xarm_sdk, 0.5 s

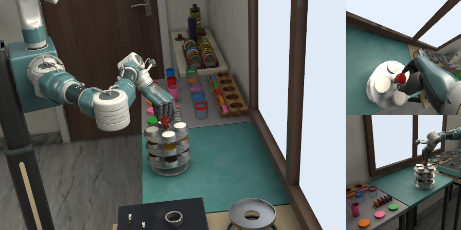R 420 -260 1003, 1 0 -100, 64 -77 1, 20, tips 13 22 125, 15 68 125, 7 45 63, -10 42 56, -22 42 51. Base. Camera 23 -1631 1745, 26 85 -46, 94 -34 -9
arm.set_servo_cartesian([420.4, -259.8, 1003.2, 179.3, -0.5, 39.8])
arm.set_gripper_position(176)
arm.move_thumb(13.2, 21.9, 124.6)
arm.move_index(14.6, 68.3, 125.4)
arm.move_middle(6.6, 45.2, 62.9)
arm.move_ring(-10.4, 42.2, 56.2)
arm.move_little(-21.8, 41.8, 51.3)
base.move(0.0, 0.0, 0.0)

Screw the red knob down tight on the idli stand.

arm.set_servo_cartesian([420.3, -260.2, 1001.7, 180.1, 0.0, 71.7])
arm.set_gripper_position(247)
arm.move_thumb(14.8, 16.8, 124.6)
arm.move_index(14.6, 75.6, 125.5)
arm.move_middle(6.6, 44.2, 68.9)
arm.move_ring(-10.4, 41.2, 60.2)
arm.move_little(-20.9, 39.7, 56.0)
